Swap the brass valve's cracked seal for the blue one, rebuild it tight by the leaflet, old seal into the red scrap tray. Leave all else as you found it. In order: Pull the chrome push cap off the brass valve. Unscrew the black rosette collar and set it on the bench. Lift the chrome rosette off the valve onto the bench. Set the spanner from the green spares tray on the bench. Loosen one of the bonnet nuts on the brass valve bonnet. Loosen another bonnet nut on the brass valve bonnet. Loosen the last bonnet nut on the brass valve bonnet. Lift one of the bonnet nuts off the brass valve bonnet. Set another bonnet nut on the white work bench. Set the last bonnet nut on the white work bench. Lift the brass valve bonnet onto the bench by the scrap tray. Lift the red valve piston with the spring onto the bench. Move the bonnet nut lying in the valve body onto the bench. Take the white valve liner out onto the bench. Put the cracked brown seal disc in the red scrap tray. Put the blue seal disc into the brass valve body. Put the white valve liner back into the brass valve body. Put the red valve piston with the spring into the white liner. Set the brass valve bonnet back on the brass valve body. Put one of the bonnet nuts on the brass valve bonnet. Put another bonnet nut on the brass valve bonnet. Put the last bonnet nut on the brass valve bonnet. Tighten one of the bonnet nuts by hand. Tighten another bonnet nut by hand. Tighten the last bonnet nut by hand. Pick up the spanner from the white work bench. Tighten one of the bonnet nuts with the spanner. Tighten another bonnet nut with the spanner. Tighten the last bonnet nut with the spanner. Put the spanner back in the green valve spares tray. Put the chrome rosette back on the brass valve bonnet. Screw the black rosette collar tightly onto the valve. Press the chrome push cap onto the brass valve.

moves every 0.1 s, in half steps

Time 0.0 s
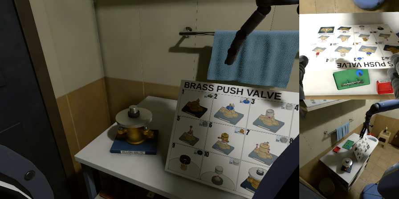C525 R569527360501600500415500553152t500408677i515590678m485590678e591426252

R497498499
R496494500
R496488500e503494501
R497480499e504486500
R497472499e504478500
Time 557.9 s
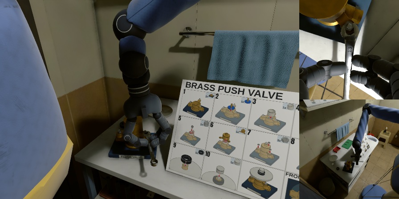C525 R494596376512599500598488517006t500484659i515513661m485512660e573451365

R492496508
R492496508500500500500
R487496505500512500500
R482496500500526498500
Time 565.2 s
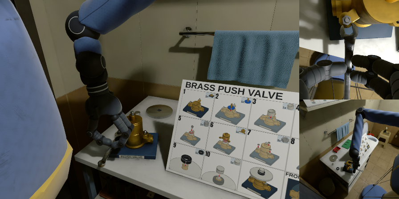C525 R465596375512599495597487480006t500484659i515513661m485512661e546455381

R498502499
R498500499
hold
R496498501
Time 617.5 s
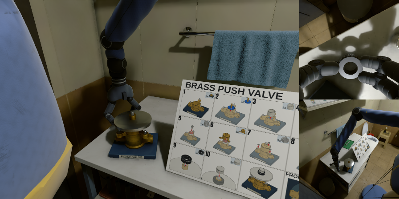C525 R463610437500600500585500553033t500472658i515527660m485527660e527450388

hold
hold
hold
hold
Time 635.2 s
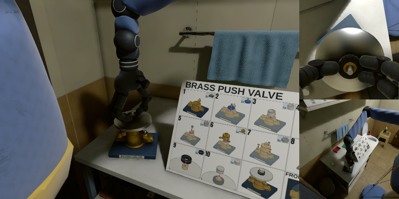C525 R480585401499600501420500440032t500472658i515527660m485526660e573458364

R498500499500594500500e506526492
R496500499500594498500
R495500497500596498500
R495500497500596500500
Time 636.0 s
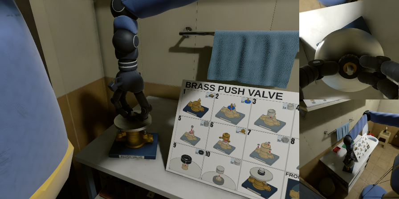C525 R479585400500600501431499572032t500472658i515527660m485526660e575469362

R495500497500596500500
R495500497500594500500
R493500498500594500500t500514494i500487495m500487494e502522493
R495500497500566500500t500506498i500494498m500494498
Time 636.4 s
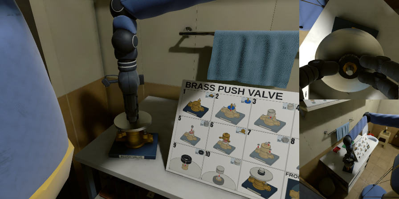C525 R479585400501600501493499600032t500472658i515527660m485526660e575474361

R495500497500526500500t500499500i500500501m500500501
Rt500498500i500502500m500502500
Rt500497500i500503500m500503500
Rt500496500i500504499m500504499
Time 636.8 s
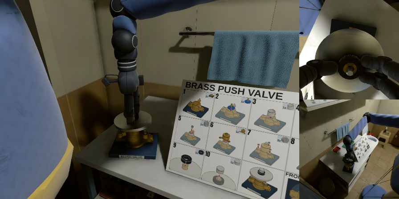C525 R479585400501600501499499600038t500469658i515529660m485529661e575474361

R498500499500500500500t500495501i500505500m500506500
Rt500497501i500503500m500505500
Rt500499500m500502500
hold
hold
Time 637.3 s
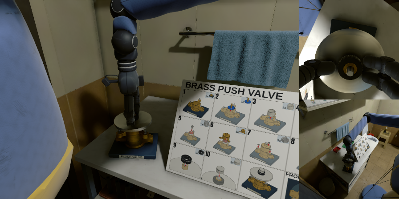C525 R479585400501600501499499600045t500465658i515533660m485533660e575475360

R498496499500460500500
R498496499500420500500
R498498500500406500500e501478504
R500498500500404500500
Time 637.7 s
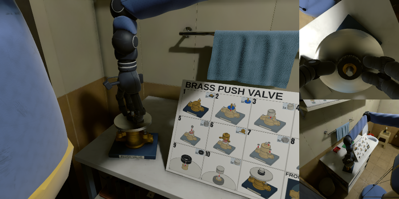C525 R479585400501600501445499584045t500465658i515533660m485533660e575472361

R500498500500404500500
R500498500500406500500e499476504
R498498500500406500500
R498496500500406500500
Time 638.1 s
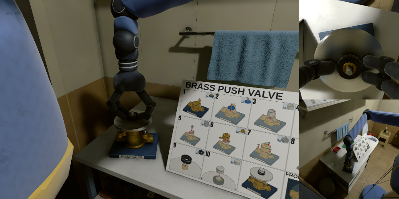C525 R479585400500600501403500526045t500465658i515533660m485533660e575466362

R498496500500404500500
R496496501500404500500e499476504
R498498499500406500500
R498498500500406500500
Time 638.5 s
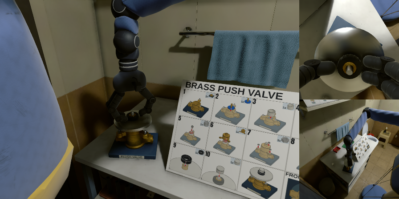C525 R479585401499600501411500455045t500465658i515533660m485533660e574461364

R498498500500406500500e492472508
R496498501500406500500
R496496501500406500500
R496498499498406500500
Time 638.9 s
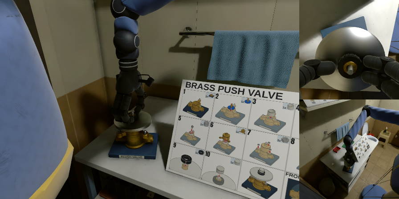C525 R479585401499600500463500407045t500465658i515533660m485533660e572455366

R498498499500404500500
R496496499500404500500
R496496499500406500500e488466511
R498498499500406500500
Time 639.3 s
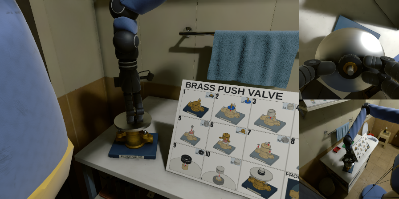C525 R479585401500600500534500406045t500465658i515533660m485533660e569449368

R496496499500404502500
R495498497500402502500e487468507
R498496499500400500500
R496496499500400500500
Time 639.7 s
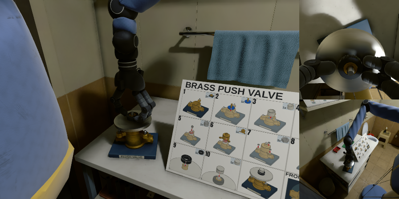C525 R479585401500600499589500455045t500465658i515533660m485533660e565442370

R495496497500400500500
R497498497500402500500e482468509
R500498498500402500500
R499498496498400500500
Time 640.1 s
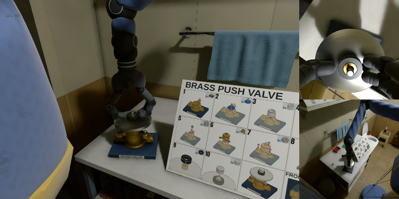C525 R479585401501600500596499528045t500465658i515533660m485533660e560434373

R497496497498400500500e476466510
R498496499500402500500i500498500m500498500
R500498498500432500500t500508500i500490500m500490500
R499498496500472500500t500510500i500494500m500490500
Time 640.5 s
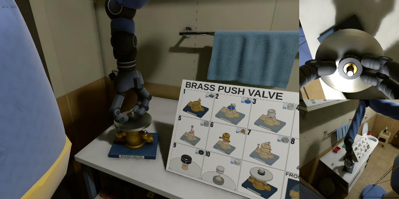C525 R479585400501600500564499577037t500469658i515528660m485528661e555427375

Rt500505501i500495500m500495500
R498498499t500499500i500498499m500499499
Rt500505496i500492496m500493496
Rt500512493i500488494m500488494
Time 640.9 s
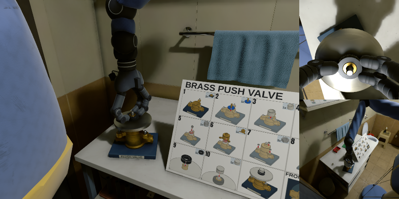C525 R479585400501600500563499577033t500471658i515527660m485527660e555427374

Rt500516493i500485494m500486494
Ri500486494
Ri500485494m500485494
Rt500515493
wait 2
R496496499500542500500
R496498499500584500500e526530489
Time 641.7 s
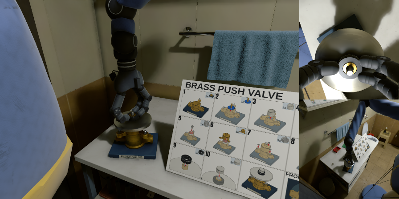C525 R479585400501600500572499569032t500472658i515527660m485526660e556429374

R496498501500600500500
R496498501500600500500
R496498501502600500500
R496498501502602500500e520538491
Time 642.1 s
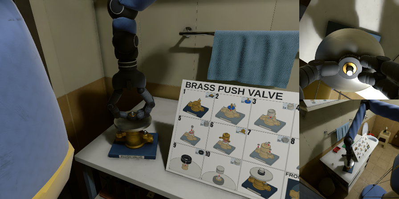C525 R479585401500600499600500501032t500472658i515527660m485526660e562437372

R496498501500602500500
R496498501500600500500
R496498501500600498500e520538489
R496498501500600498500
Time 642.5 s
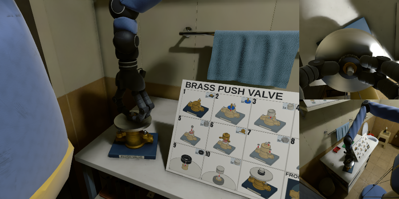C525 R479585401500600499573500431032t500472658i515527660m485527660e566444369

R496498501500598500500e517532492
R496498501502598500500
R496498501501596498500
R498498500500596498500
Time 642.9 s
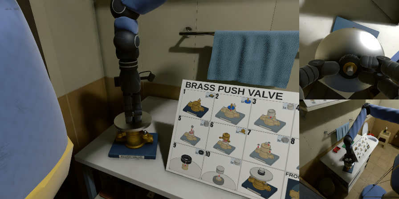C525 R479585401499600500507500400032t500472658i515527660m485526661e570451367

R498498500500596500500e516530488
R498498499502596500500
R498498499500594498500
R498498499500594498500e508528492
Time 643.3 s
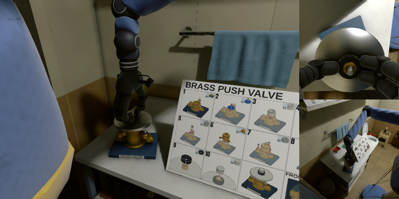C525 R479585401499600500439500421032t500472658i515527660m485526661e573458365

R498498499500596500500
R498500499500596500500
R498500499500594498500e503524495
R496498499500594498500
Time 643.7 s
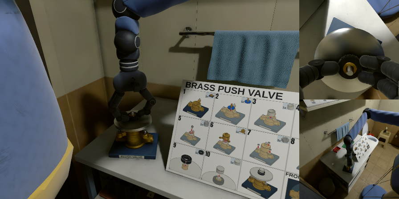C525 R480585401499600501402499481032t500472658i515527660m485526661e574463363

R495498497500596498500
R497500497500596498500t500514493i500486494m500487494e504526493
R497500497500594500500
R495500497500594500500
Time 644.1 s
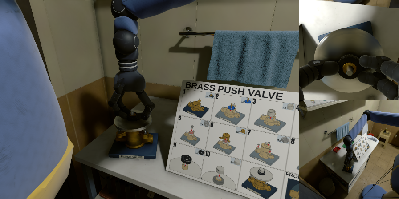C525 R479585400500600501414499551032t500472658i515527660m485526660e575468362

R495500497500594498500e503522495
R495500497500594498500
R495498497500596498500
R495500497500594500500t500513494i500488495m500488495e501522494
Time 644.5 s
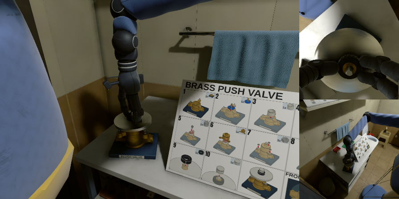C525 R479585400501600501469499595032t500471658i515526660m485526660e575474361

R495500497500566500500t500506498i500494498m500494498
R495498497500528500500t500499500i500500501m500501500
Rt500498500i500502500m500502500
Rt500497500i500503500m500503500
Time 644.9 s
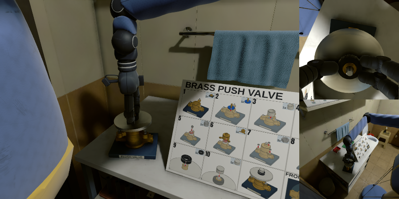C525 R479585400501600501499499600035t500470658i515528661m485527661e575475360

Rt500496500i500504499m500504500
Rt500495500i500505499m500506499
Rt500497500
R498498499500498500500i500502500m500502499
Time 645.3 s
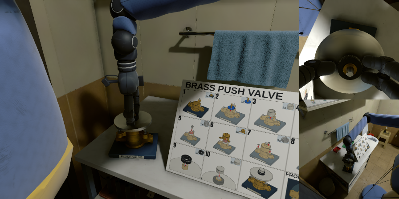C525 R479586400501600501499499600045t500465658i515533660m485533660e575475360

R498498499500470500500
R500498498500432500500
R500498500500410500500e501478504
R500498500500404500500
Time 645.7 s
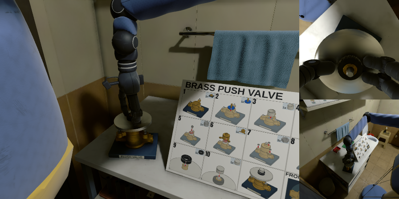C525 R479586400501600501457499590046t500465658i515533660m485533660e575472361

R498496500500404500500
R498496500500404500500
R500498500500404500500e499476504
R498498500500404500500
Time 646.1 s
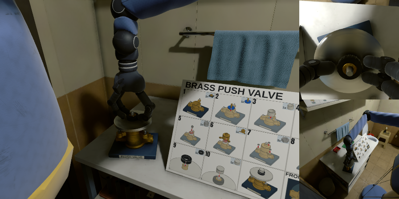C525 R479586400500600501408500538046t500465658i515533660m485533660e575467362

R498496500500404500500
R498496500500404500500e499474504
R498498500500404500500
R496498501498404500500
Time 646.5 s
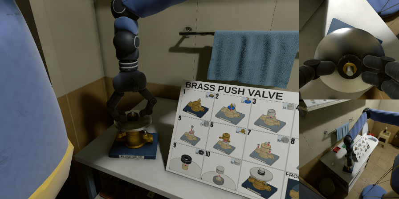C525 R479586401500600501406500466046t500465658i515533660m485533660e574462364

R496498501498404500500
R498498500500404500500e497474505
R498498500500404502500
R498496499500402500500e492470508
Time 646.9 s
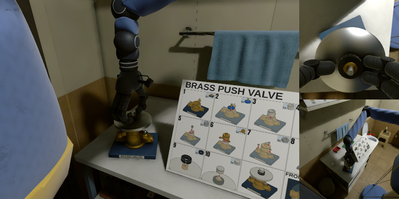C525 R479586401499600500453500412046t500465658i515533660m485533660e572456365

R495498497500404500500
R496496499500406500500
R496496501500432500500
R498498499500472500500e497488503
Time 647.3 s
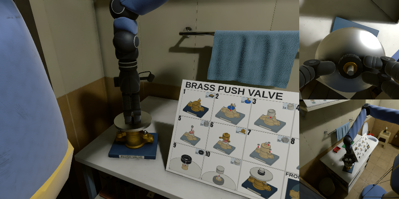C525 R479586401500600500517500401046t500465658i515533660m485533660e569451367

hold
hold
Ri500498500m500499500
Rt500509500i500490500m500490500
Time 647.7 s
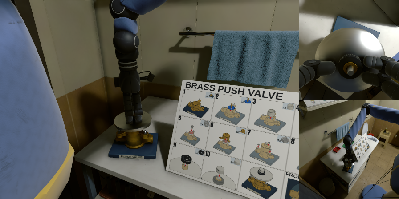C525 R479586401500600500519500402046t500465658i515533660m485533660e569450368

Rt500511500i500490500m500489500
Rt500506500i500495500m500495500
Rt500499500i500499499m500500499
Rt500505497i500493497m500494497
Rt500512494i500488495m500489495
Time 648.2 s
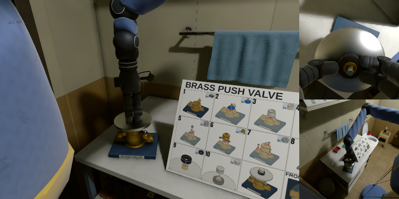C525 R479586401500600499518500402033t500472658i515527660m485527660e569450368

Rt500515492i500485493m500486494
Rt500514493
R498498500500528500500t500515493i500484493m500485494
R498498500502568500500
R498498500502592500500
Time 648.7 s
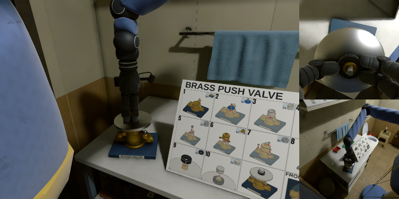C525 R479586401499600499494499400033t500472658i515527660m485527660e570453367

R500498500502598500500e514528488
R500498500502598500500
R498498499500598498500
R498498499500598498500
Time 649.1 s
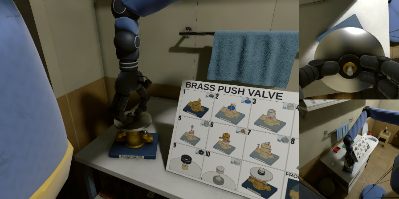C525 R479586401499600500428499430032t500472658i515527660m485527660e573459365

R498498499501596498500e512528489
R497498497502596500500
R497498497501596498500e508522492
R497498497500596498500
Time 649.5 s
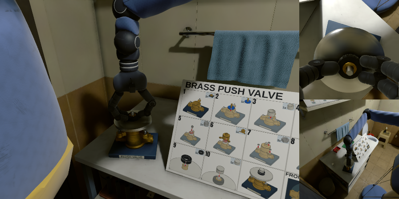C525 R479586401499600501400499497032t500472658i515527660m485527660e575465362

R497498497500596498500
R497498497500596498500e501522496
R495498495500596498500
R495498495500596498500
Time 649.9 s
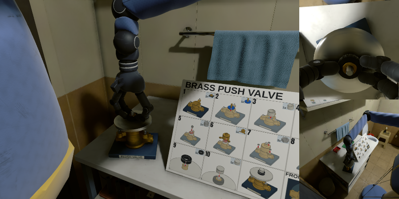C525 R480586401500600501424499564032t500472658i515527660m485527660e575470361

R495498495500596498500e499522496
R495498495500598498500
R493498498500596498500
R495498497500568498500
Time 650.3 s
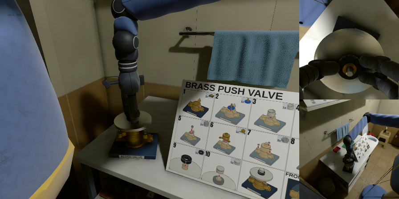C525 R479586400500600501485499599032t500472658i515526660m485527660e575475360

R497498497500530498500
hold
R500500498
Rt500514494i500487494m500485494
Rt500506498i500494498m500493498
Rt500499500i500501500m500500501
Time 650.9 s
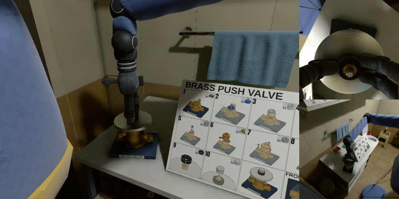C525 R479586400501600501497499600033t500472658i515526661m485528660e575476360

Rt500498500i500502500m500502500
Rt500497500i500503500m500503500
Rt500496500i500504499m500504499
R498498499t500495501i500506500m500504500
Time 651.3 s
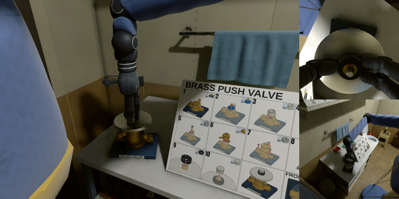C525 R479586400501600501498499600041t500468658i515530660m485532660e575476360

Rt500497501i500505500m500502500
Rt500499500i500502500m500501500
hold
hold
R498498499500472500500e500488502
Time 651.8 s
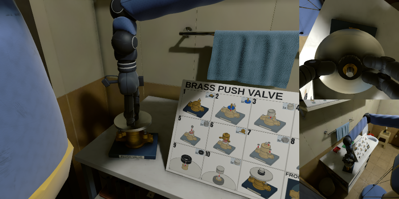C525 R479586400501600501496499600045t500466658i515533660m485533660e575476360

R498498499500432500500
R498496500500410500500
R500496500500404500500
R500498500500404500500e501476504
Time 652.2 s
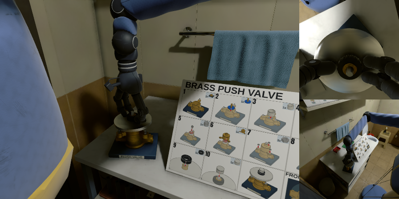C525 R479586400501600501434500575045t500466658i515533660m485533660e575472361

R498498500498406500500
R498496500498406500500
R498496500500404502500e500478502
R498498500500404502500
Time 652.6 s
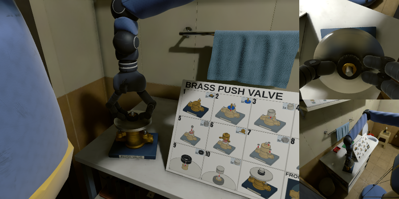C525 R480586400500600501401500512045t500466658i515533660m485533660e574466362

R498498500500404500500
R498498500500406500500t500503501i500498500m500498500e497478505
R498498500500434500500t500507501i500490500m500489500
R498496500500474500500t500506500i500489500m500495500
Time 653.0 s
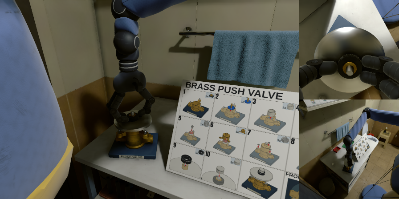C525 R479586401500600501410500457036t500469659i515528660m485528661e573462364

R498498499500496500500t500500499i500495500m500494500
R498498499t500500499i500499499m500498499
Rt500508496i500495497m500493497
Rt500515494i500490495m500489495
Rt500517492i500487494m500486493
R498496499m500486494
